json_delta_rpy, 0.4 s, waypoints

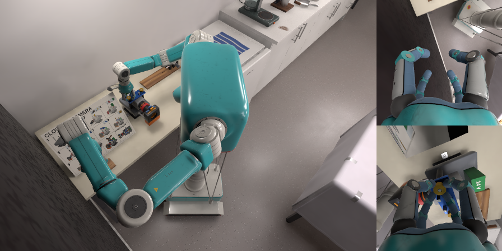R 435 -247 988, -2 0 -100, -37 -93 1, 25, tips 0 -19 123, 19 0 123, 0 19 123, -18 0 123. L 442 300 1261, 0 0 -100, -29 -96 0, 53, tips 0 33 123, 33 0 123, 0 -33 123, -33 0 123. Base. Camera 136 676 2064, -4 -56 -83, -100 1 4

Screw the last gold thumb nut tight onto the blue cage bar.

{"right": {"position": {"x": -0.1, "y": -0.4, "z": 4.7}, "rotation": {"roll": 0.0, "pitch": 0.0, "yaw": -0.1}, "grip": 0.23, "thumb": {"thumb_x": 0.0, "thumb_y": -2.4, "thumb_z": 0.0}, "index": {"index_x": 1.2, "index_y": 0.0, "index_z": 0.0}, "middle": {"middle_x": 0.0, "middle_y": 1.8, "middle_z": 0.1}, "ring": {"ring_x": -3.3, "ring_y": 0.0, "ring_z": 0.0}}, "left": {"position": {"x": 0.1, "y": 0.1, "z": 0.0}, "thumb": {"thumb_x": 0.0, "thumb_y": 0.1, "thumb_z": 0.0}, "index": {"index_x": -0.4, "index_y": 0.0, "index_z": 0.1}, "middle": {"middle_x": 0.0, "middle_y": 0.1, "middle_z": 0.1}, "ring": {"ring_x": 0.1, "ring_y": 0.0, "ring_z": 0.1}}}
